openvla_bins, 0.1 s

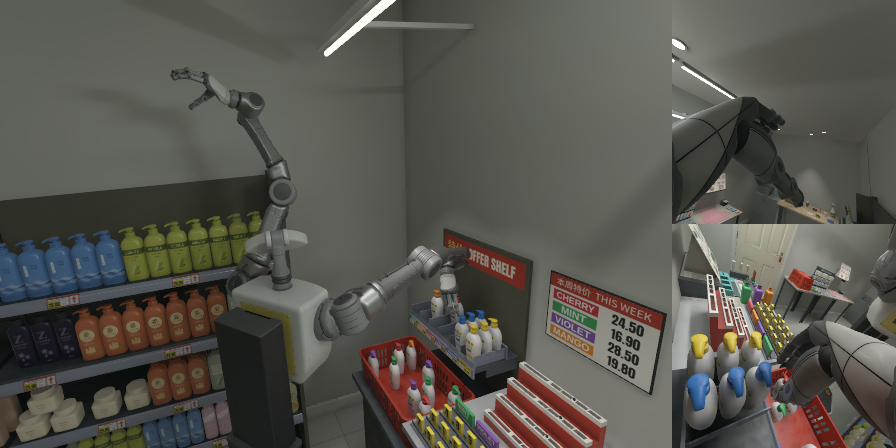R 518 366 1490, 22 97 7, -42 16 -89, 35, tips 14 25 134, 25 76 135, 6 77 135, -11 43 71. L -524 -461 1191, -96 26 -5, 11 58 81, 104, tips 9 10 133, 25 -112 135, 6 -113 135, -11 -113 131. Base. Camera 1855, -7 -97 -25

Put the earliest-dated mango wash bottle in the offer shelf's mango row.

118 138 143 125 107 119 86 128 128 128 128 128 128 128 128 128 128 128 128 128 128 128 128 128 128 255 128 128 128 128 128 128 128 128 128 128 128 128 128 128 128
